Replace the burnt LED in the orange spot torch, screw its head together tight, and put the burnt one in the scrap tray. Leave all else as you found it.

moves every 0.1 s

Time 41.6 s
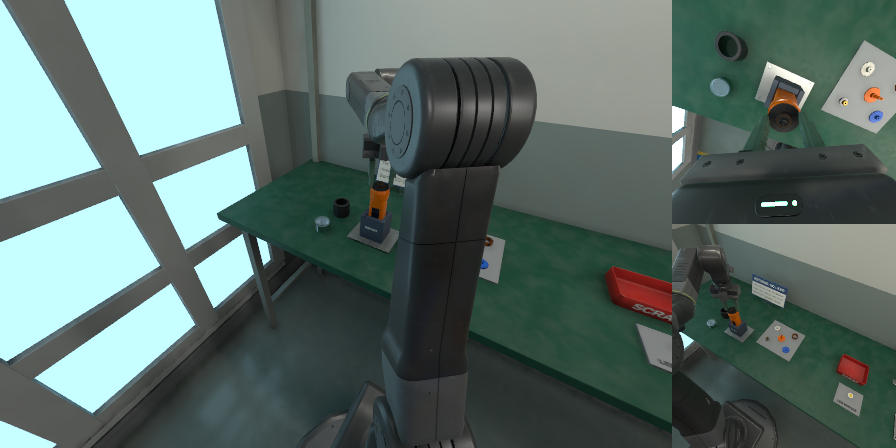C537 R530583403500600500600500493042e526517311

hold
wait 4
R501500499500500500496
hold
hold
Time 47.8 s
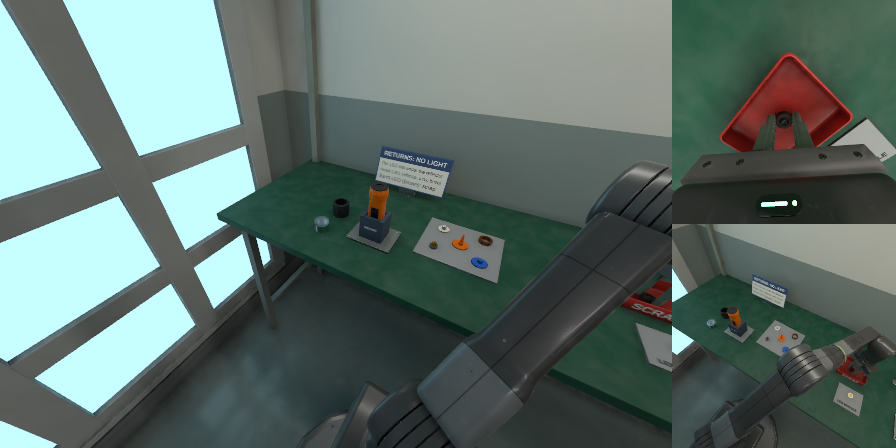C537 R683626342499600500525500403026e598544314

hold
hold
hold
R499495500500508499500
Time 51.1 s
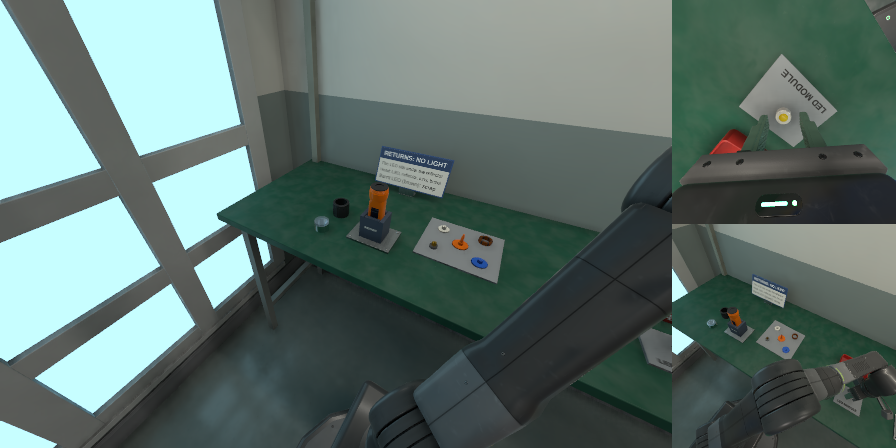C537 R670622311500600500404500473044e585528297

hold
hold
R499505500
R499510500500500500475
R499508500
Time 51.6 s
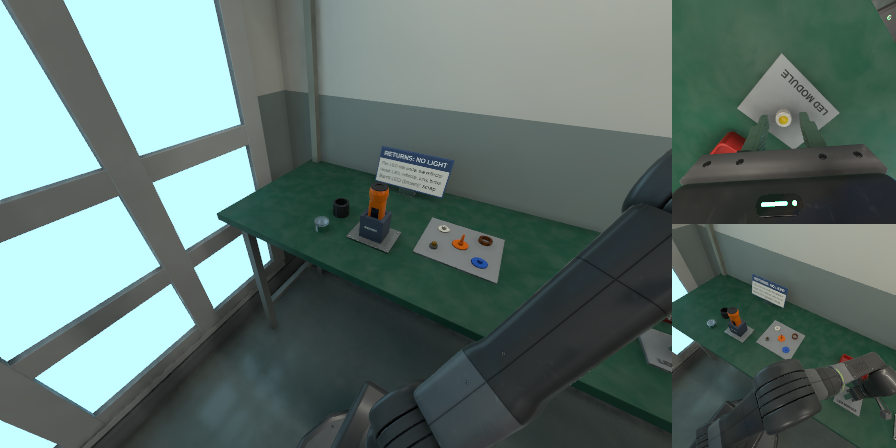C537 R670625311500600500404500473044e586529297

hold
R499499499
hold
hold
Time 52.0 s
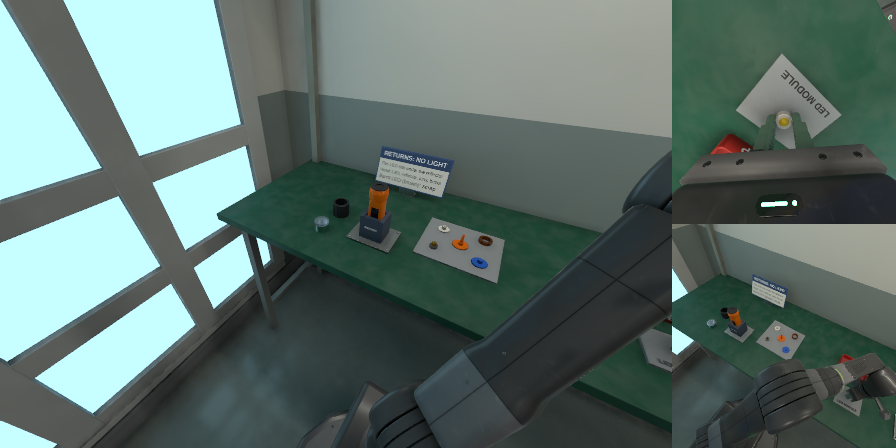C537 R670626311500600500404500473023e586529297

R499499500
R499499500500500500495
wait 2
R499490500500492500500
R498479500500484500500
R496466502500482499500
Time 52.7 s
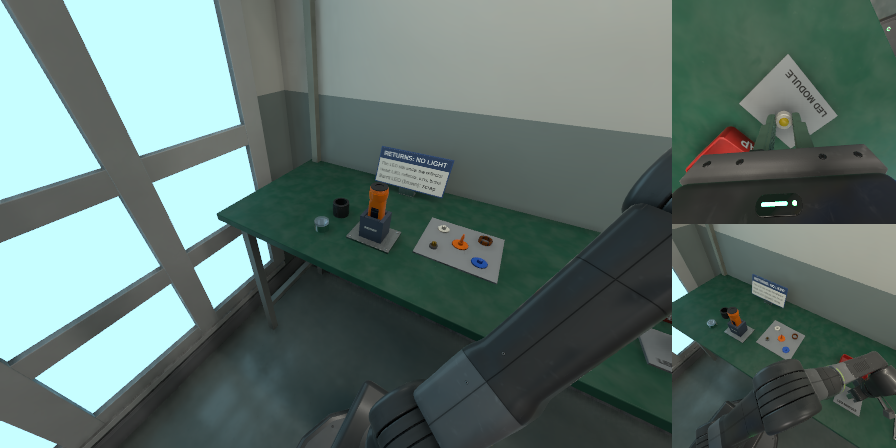C537 R670621311499600500408499462023e585528297

R492457504500482499500
R485454508500482500500
R480454513500482500500
R474458517500482500500
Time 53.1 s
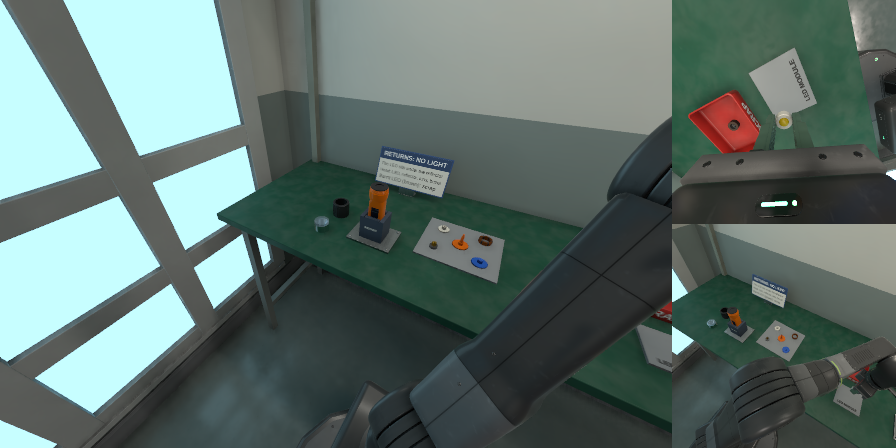C537 R664602315500600500422500438023e576523296

R469462519500482500500
R465467521500482501500
R463470523500482501500
R461474525500482500500
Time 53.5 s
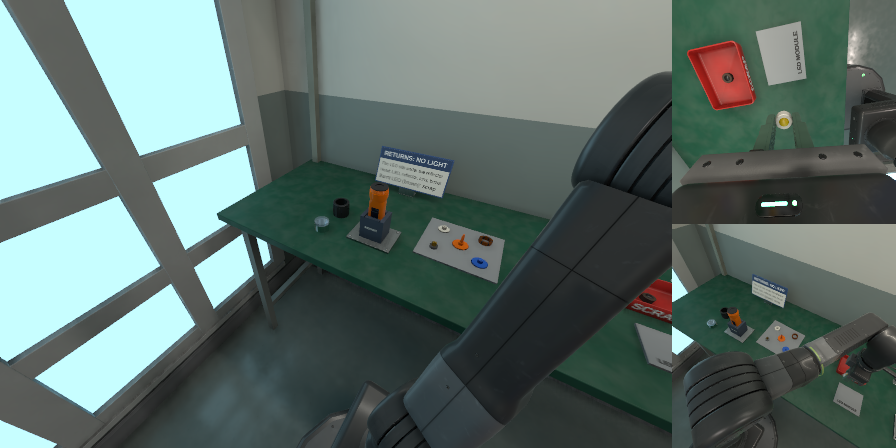C537 R650587324500600500442500419023e563518295

R459478525500482500500
R458481526500482501500
R458482526500482501500
R458484527501482500500
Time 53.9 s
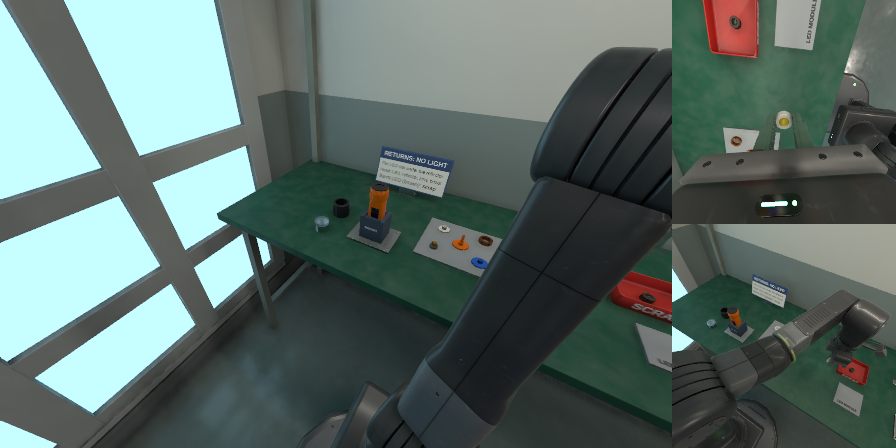C537 R632578336500600499467499406023e551514293

R458486527501482500500
R457488527500482501500
R457490527500482501500
R456491527501482500500
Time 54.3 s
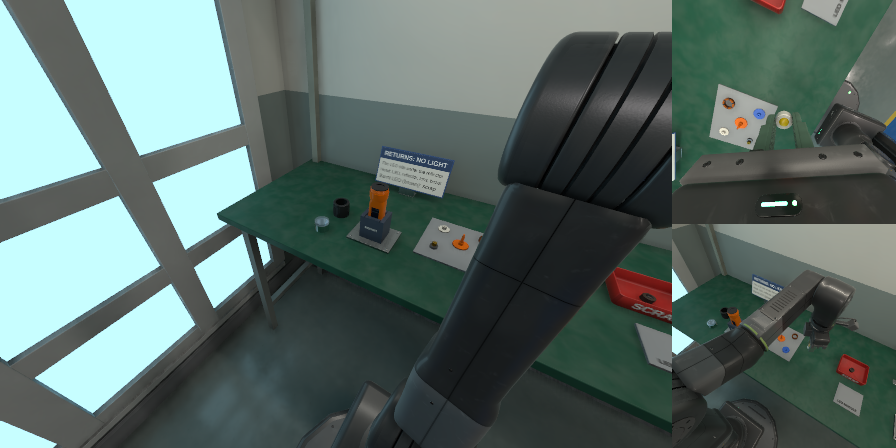C537 R614573348500600499494499400023e542512290

R456491528501482500500
R456492528500482501500
R457494528500482501500
R457494528501483500500
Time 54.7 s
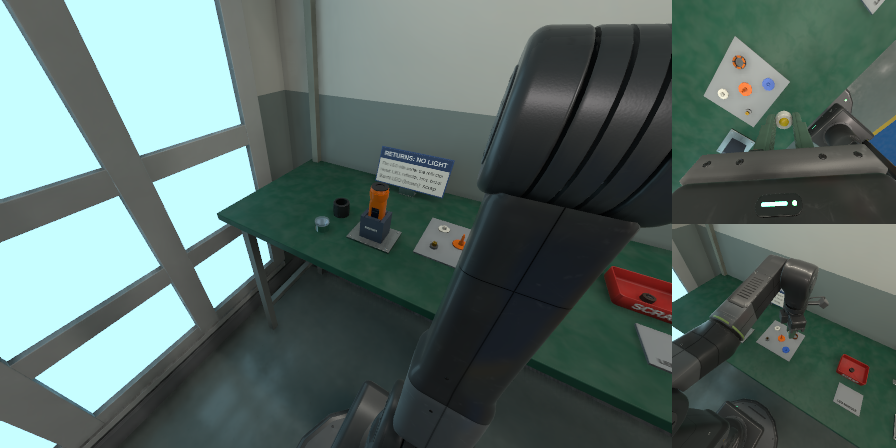C537 R595570361500600499522499402023e537512289

R456495528501482500500
R456496528500482501500
R457496528500482501500
R457497528500482501500
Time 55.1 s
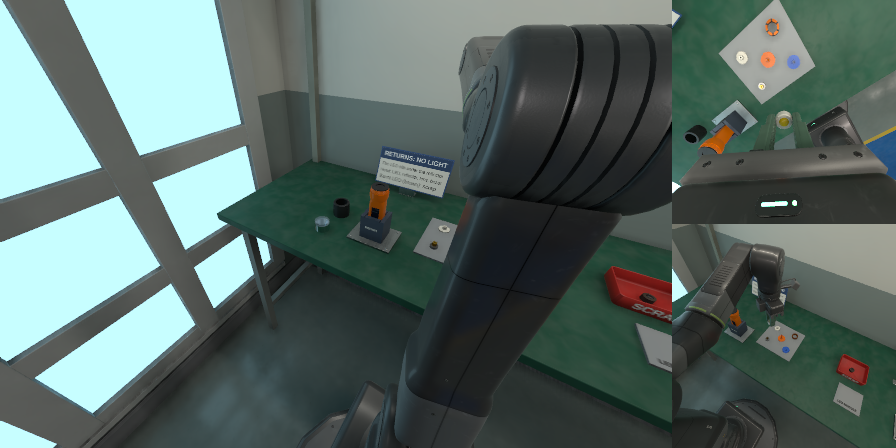C537 R575568374500600500548499412023e534512291

R457498528500482500500
R457499528500482500500
R456498528501482501500
R457499527501482501500
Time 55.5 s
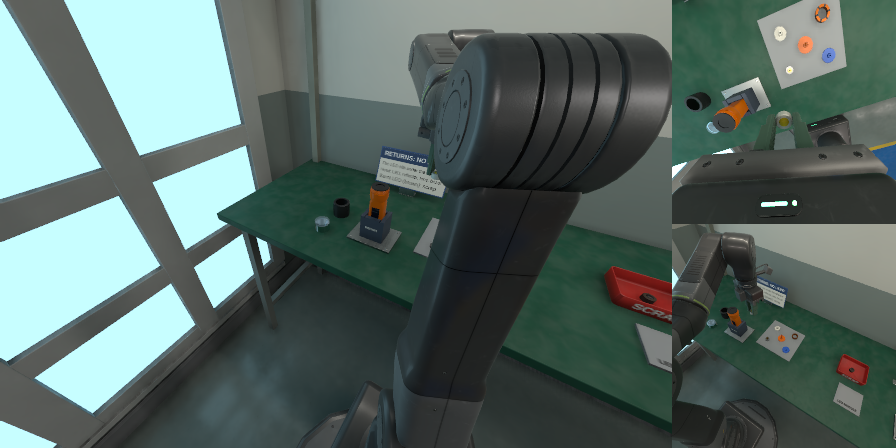C537 R556567386500600500570499429023e532513297

R457500527500482501500
R457502528500483501500
R458506527501483500500
R465514522501482500500
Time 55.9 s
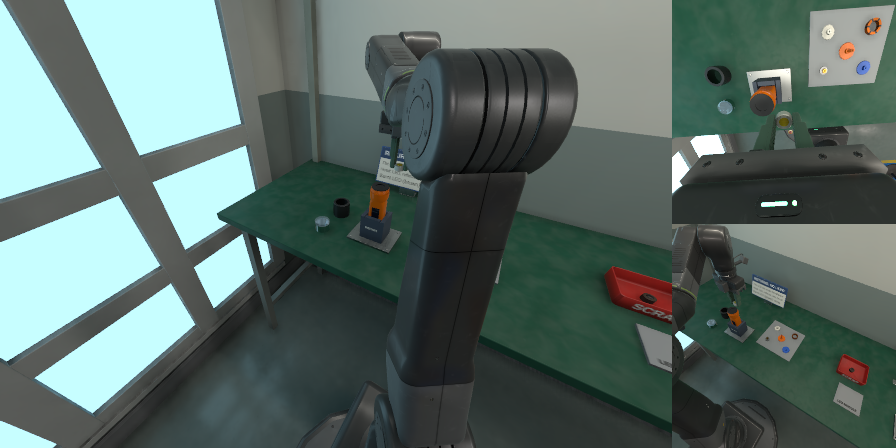C537 R537569399501600500587499450023e528515307

R474522516500482501500
R487525508500482501500
R496523502501482500500
R500515499501482500500
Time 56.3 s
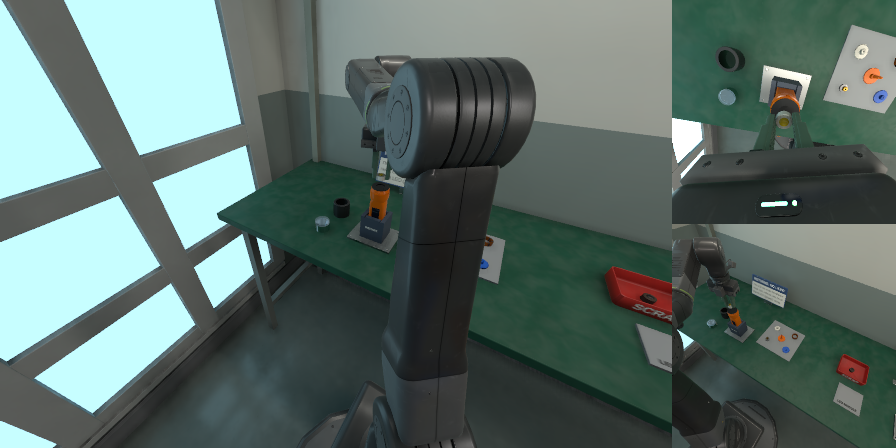C537 R530579404500600500597500477023e525517311

R501507498500483500500
R501502498500490500500
R501500499
hold
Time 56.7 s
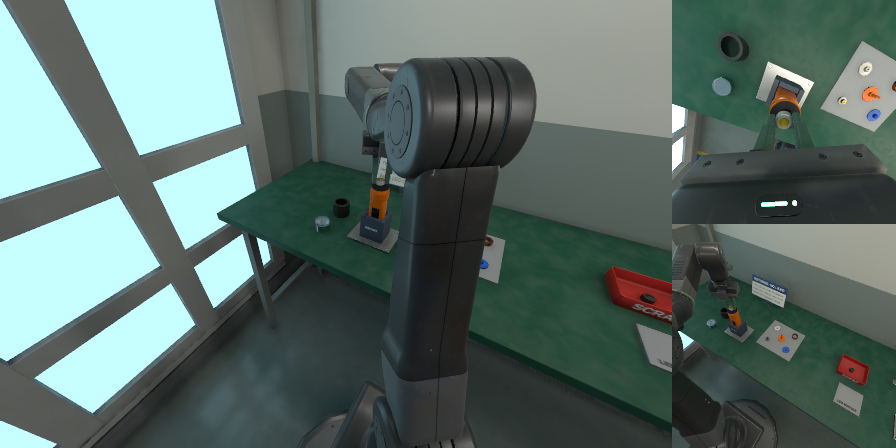C537 R530581404500600500600500493023e525517311

hold
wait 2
R501499498
R502499498
hold
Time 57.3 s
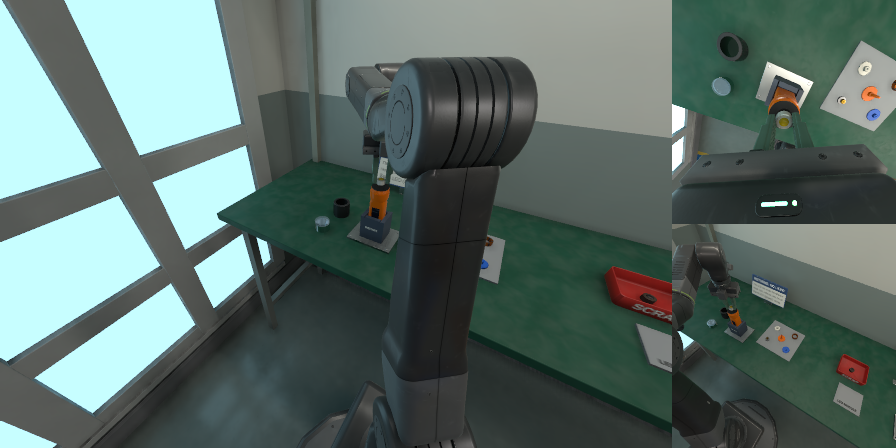C537 R530581403500600500600500492023e526516311

hold
hold
R501503499
R501505498
R500506499
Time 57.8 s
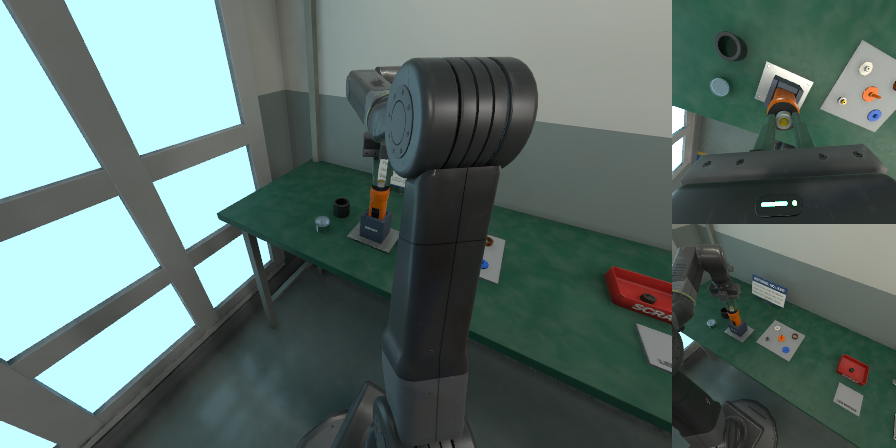C537 R530583403500600500600500492023e526516311

R500505499
hold
hold
hold
R501500499500499500517
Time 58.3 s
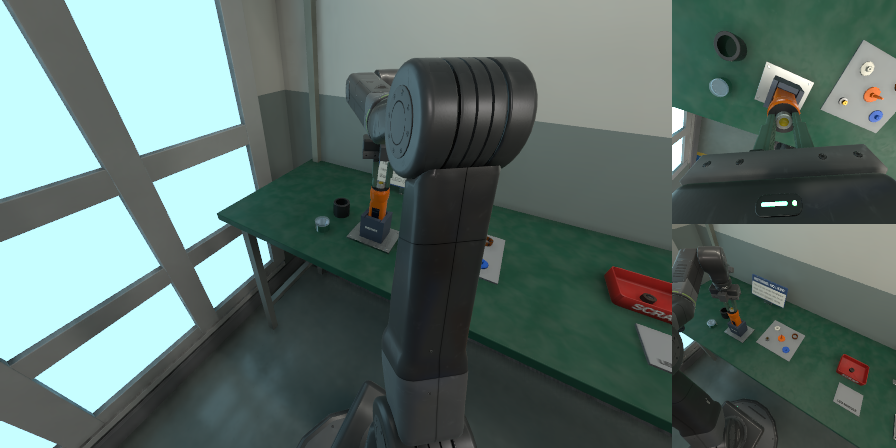C537 R530584403500600500600500492023e526517311

hold
hold
hold
hold
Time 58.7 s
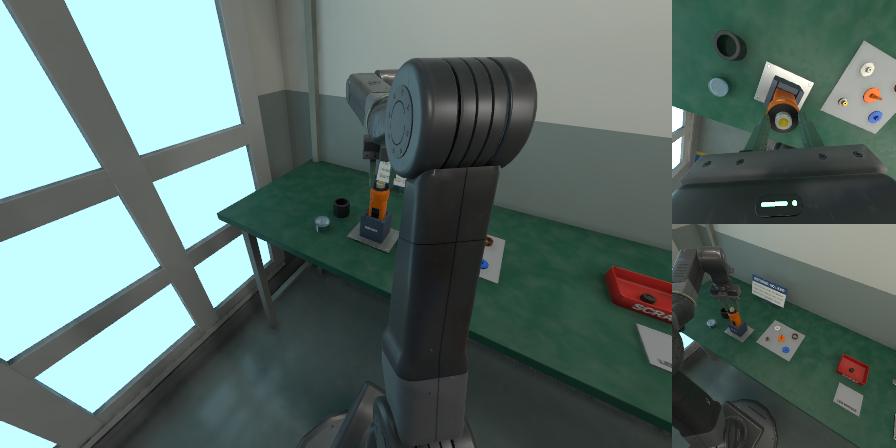C537 R531584403500600500600500493040e526517311

hold
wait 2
R499489499
R496480500500498500500
R484479502500496500500
